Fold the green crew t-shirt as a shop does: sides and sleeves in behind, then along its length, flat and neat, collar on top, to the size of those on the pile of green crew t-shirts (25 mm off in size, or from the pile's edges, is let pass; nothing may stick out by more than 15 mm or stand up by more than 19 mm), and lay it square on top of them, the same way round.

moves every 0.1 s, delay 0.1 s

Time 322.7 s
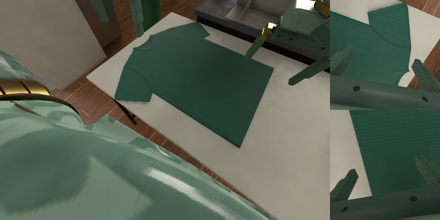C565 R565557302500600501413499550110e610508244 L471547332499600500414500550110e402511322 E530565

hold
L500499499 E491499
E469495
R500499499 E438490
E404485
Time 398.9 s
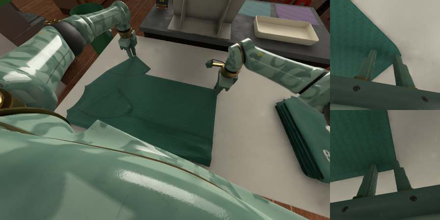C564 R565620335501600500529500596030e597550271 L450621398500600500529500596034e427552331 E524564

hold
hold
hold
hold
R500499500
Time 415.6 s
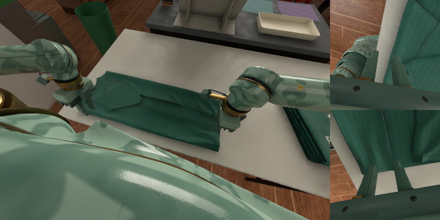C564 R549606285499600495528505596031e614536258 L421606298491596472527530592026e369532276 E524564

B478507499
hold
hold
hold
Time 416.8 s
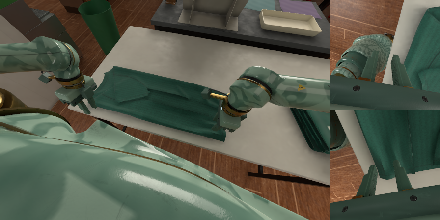C564 R549606284499600495534505594031e615537257 L426604301491596474532528591026e370533281 E524564

R502500500501508499500 L523493515502506498500
R502499499500509500500 L524493516503507498500
R502500498500509500500 L527492517503507497500
R502500499501510499500 L529492517503508497500
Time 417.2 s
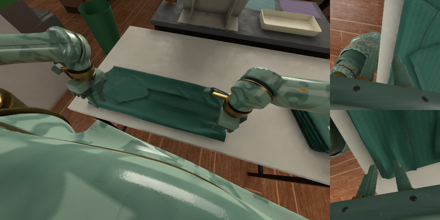C564 R550606284499600496544505590031e616537256 L435601307491597478540524589029e375536293 E524564

R502500499501510499500 L531492518504508497500
R502500499501511500500 L533492519504509498500
R503501499501512500500 L535492518504509497500
R503501499501512499500 L537493518504509497503
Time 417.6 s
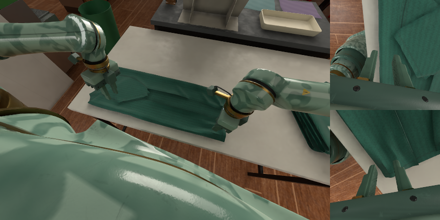C564 R550606284499600497558503582031e617539255 L449598315492598484551518584029e385539307 E524564

R503500499501513499500 L538494518504510497500e530501531
R502500499501513499500 L540494517505510497500
R503501498500514500500 L541494516505511496500
R503501498501514500503 L542495514505511496500
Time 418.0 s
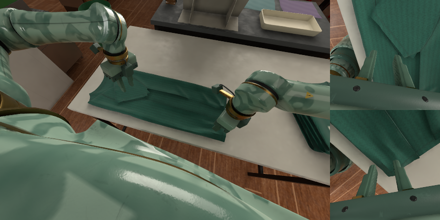C564 R552606284499600498572502569031e617540253 L465595323494599491563511577032e398540319 E524564

R503500499501514499500 L543497512505511496500
R503500499501514499500 L544498510505511496503
R502501499501514499500 L543499507504512497500
R502501498501514499500 L544499505503513498500
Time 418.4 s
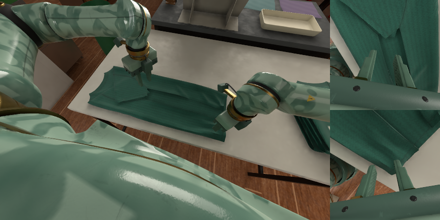C564 R553606283500600500587500550034e618542252 L486594328499600499577502563035e414541328 E524564

R503501499500514500500 L545500503501514498500
R503501499500513500500 L545502503501515499500
R503501499500513500500 L545503503501516499500
R503501499500513500500 L545504502500516499500
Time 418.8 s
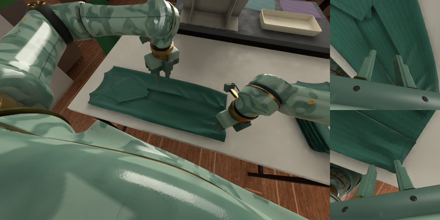C564 R554607283500600500594500534034e619544251 L503595330499600500588501548035e433543333 E524564

R503501499500512500500 L545505501500516499500
R502502499500512500500 L544507501500515500500
R502502498500512500500 L544508501500515500500
R502502498500512500500 L543509500501515499500e542515492
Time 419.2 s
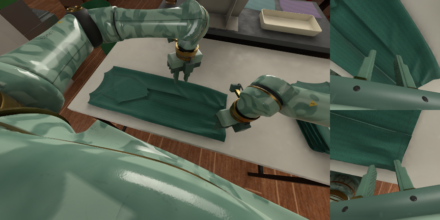C564 R555608283500600499599500516034e620546249 L522597330499600499596501527035e452547333 E524564

R502501499501512499500 L542509499501515499500
R502502499500511499500 L541509498500514499500
R502502499500510500500 L539510498500513499500
R502502499500510500500 L537511498501512499500
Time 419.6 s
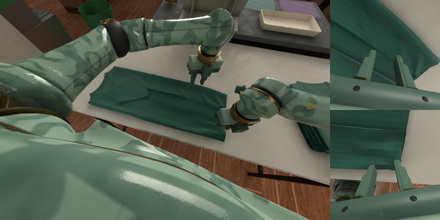C564 R556609283500600499600500500034e620548248 L540601330499600499600501506035e470552328 E524564

R502501499500510500500 L536511498501512499500
R502501499500509500500 L534510497501511499500
R502502499500508500500 L532510497500510499500
R501502499500508500500 L529511497500509500500
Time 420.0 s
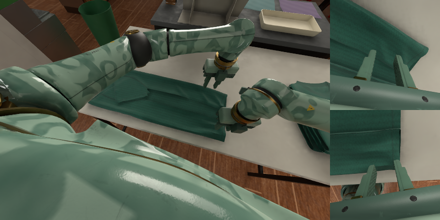C564 R557610282500600499599500485034e621549247 L555606329500600500599500488035e485554320 E524564

R501501499501507500500 L527510497501509500500
R501501499501507500500 L525509496501508499500
R501501498500506500500 L523508496500507499500
R500501499500505500500 L519508498500506499500
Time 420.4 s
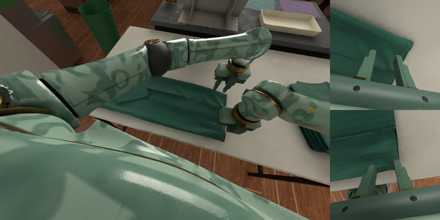C564 R558611282500600500597500474034e621551246 L568610327499600499597500475035e498554311 E524564

R500500500 L511505499501504499500
hold
hold
L499500501500500500500
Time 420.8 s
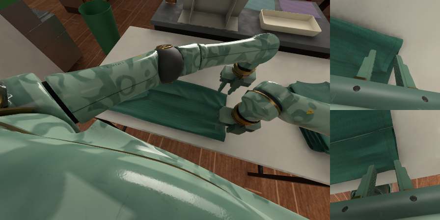C564 R558611282500600500596500472034e621551245 L571611326500600500596500471035e501553307 E524564

hold
hold
R500502499 L500502500
R500505499 L500505499
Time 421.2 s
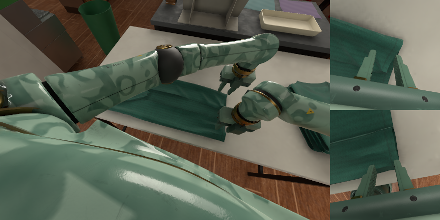C564 R558611282500600500596500472034e621551245 L571612327500600500596500471035e501553307 E524564

R500508499 L500508499
R500509500500500499503 L500509499500500500503
R500510499 L500510499
R500510499 L500511498
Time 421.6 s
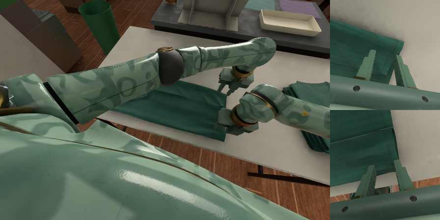C564 R558615282500600500596500472037e621553245 L571615326500600500596500471038e502555306 E524564

R500510499 L500511498
R500509500 L500510498
R500508500 L500509499
R500506499 L500506500
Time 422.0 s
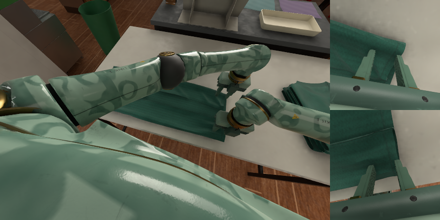C564 R558619282500600500596500472037e620555245 L571620326500600500596500471038e502557304 E524564

R500503499 L500503500
R500501500500501500500
hold
hold
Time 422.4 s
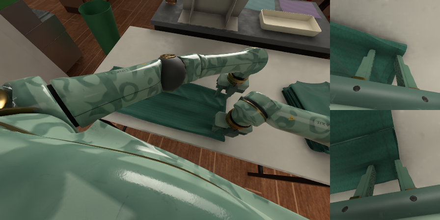C564 R558620282500600500596500471037e620556245 L571621326500600500596500471038e503557304 E524564

hold
R500501499 L500501499
R500502499 L500502499
R500502499 L500503499
R499502500 L500503500
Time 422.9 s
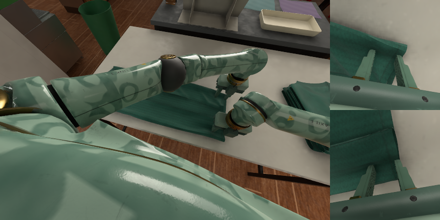C564 R558621282500600500596500471037e620556244 L571622326500600500596500471038e503557303 E524564

R499503500 L500503500
R500503499
L500502500
L500503500
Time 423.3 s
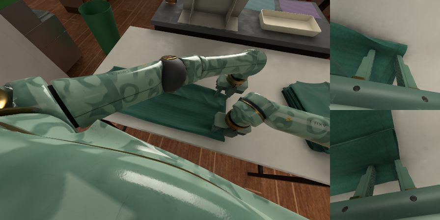C564 R559622282501600500596500471037e620556245 L571623326500600500596500471038e504557303 E524564

R500502500
R500503500
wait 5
L499503500
R499502500 L498503500
R498502500500500500497 L498503500500499500497
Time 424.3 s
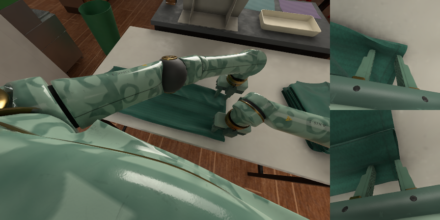C564 R559622282501600500596499471037e620557245 L571623326500600500596500471038e503557303 E524564

R497503500 L497503500
R497502500500500500497 L497503501500500500496
R498502500 L497503501
R498503501499500501496 L497503501500500500497
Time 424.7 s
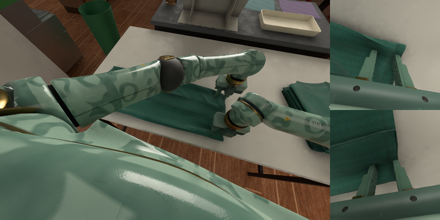C564 R558622282501600500596499471032e619557246 L571623326501600500596500472031e502558304 E524564

R498503501 L496503501
R498502501500500500496 L496503501499500501496
R498502500
R497503500500500500497 L497503501500500500496
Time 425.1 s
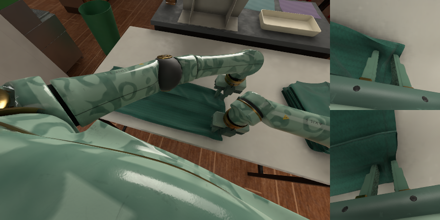C564 R557622283501600500596499471024e619557246 L570623326500600500596500472025e501558305 E524564

R497503501 L496503501
R497502501500500500496 L496503501500500500497
L497503501
R498503501500500501496 L497504501500500501496
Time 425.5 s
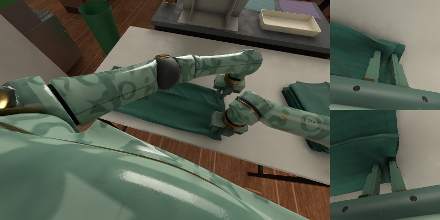C564 R556622283501600500596499471018e618557247 L569623327501600500596499471018e499559307 E524564

R497503501 L496503501
R497503501500499500493 L496503501500499500493
R497502501500500500493 L496504501500499500493
R498502501500500500495
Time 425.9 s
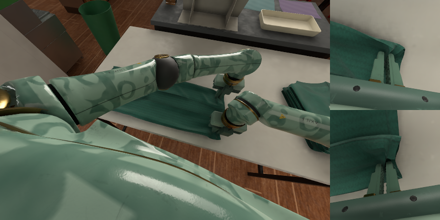C564 R555622283501600500596499471006e618557248 L568623327501600500596499472006e498560308 E524564

R499503500 L498503501
hold
hold
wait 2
R499499500 L497500501
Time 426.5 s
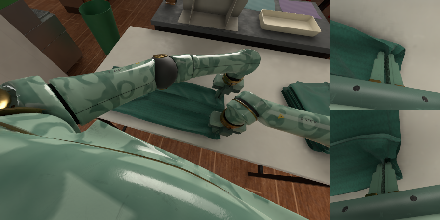C564 R555622283501600500596499471003e618557248 L568623327501600500596499472006e498560308 E524564

R498495501 L496496501
R497491501500500501500 L496491501
R496488501 L496487501500501501495
R496486501 L496485500
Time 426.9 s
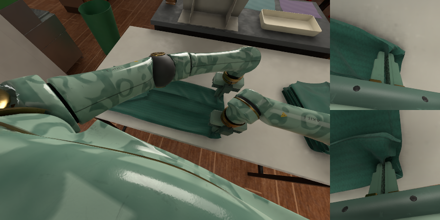C564 R554618283500600500596500471003e618556249 L566620327500600500596500472005e496559310 E524564

R496485501 L495485501
R495485501 L495486501
R495486501 L496486501499500500500
R497489501 L496488500
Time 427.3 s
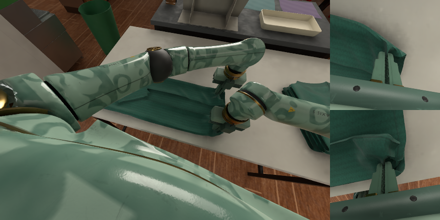C564 R552612284500600500596500472003e617553251 L565614328500600500596500471004e494557313 E524564

R498492500500500501500 L497491500
R498495500 L498495500
hold
hold
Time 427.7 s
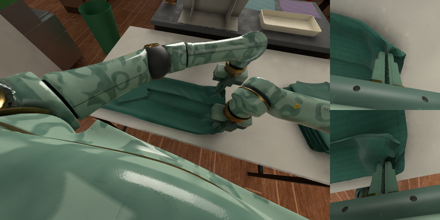C564 R551610284499600500596501472003e617552251 L564611328500600499596500471004e493556314 E524564

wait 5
R497495500 L497494501
R494490500500500499500 L495489502
R490486501 L492485504500500499500
R488484501499500499500 L490483505
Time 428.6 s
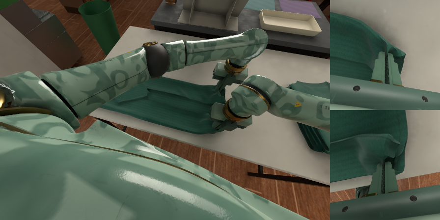C564 R550607284500600500596500472003e615550254 L562608329500600500596500471004e491555316 E524564

R487481501499501498500 L489481505500500499500
R486480501 L488479505
R484479502500500498500 L486478507499500499500
R483478502 L485477507499500498500
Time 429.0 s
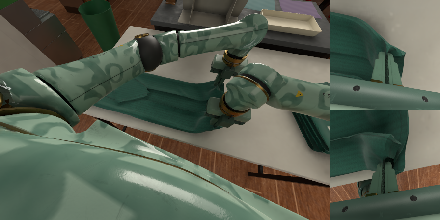C564 R544599285502600499596498471003e610545261 L558600331502600500596498471004e485552321 E524564

R482477503499500498500 L483477507
R481478502 L482477508500500498500
R480478502500500498500 L482478508499500498500
R480479503500500498500 L482479508
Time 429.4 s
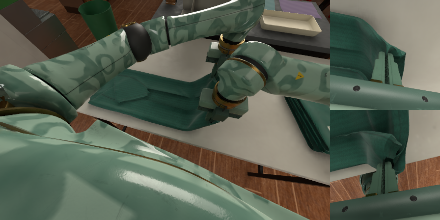C564 R536590286505600498596495471003e603539268 L551591335505600499596495471004e476548326 E524564

R481480503 L483481507499500499500
R482482502499500499500 L484482507
R483484502 L484484506500500499500
R484487502500500499500 L485486505500500498500
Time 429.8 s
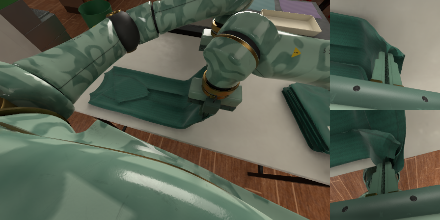C564 R528582287507600497596492472003e595534274 L544583338506600498596494472004e469544330 E524564

R486488502500500499500 L487488505
R489491502 L490491504
R494494501 L495494502499500500500
hold
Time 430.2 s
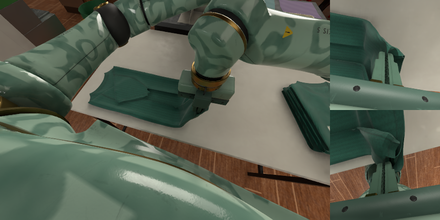C564 R523578288508600497595491472003e590531277 L539579340508600498596492472004e465542331 E524564

hold
hold
R500500499
hold
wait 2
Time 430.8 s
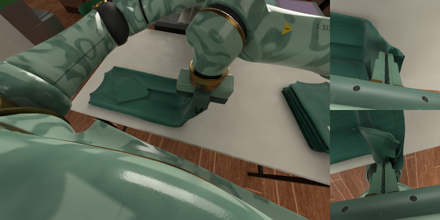C564 R523577288508600497596491472003e590531277 L539578340508600497596492472004e465542331 E524564

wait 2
B500503500
B499510500
B497519500
R497499500500500499500 B496527500
L497499500 B495535500
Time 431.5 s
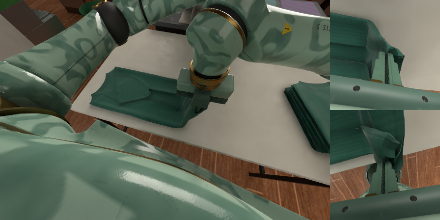C564 R523577288508600497596492472003e588531277 L538578340507600497596492472004e463542332 E524564

B494542500
R500500500 B494549500
B493553500
B493556500
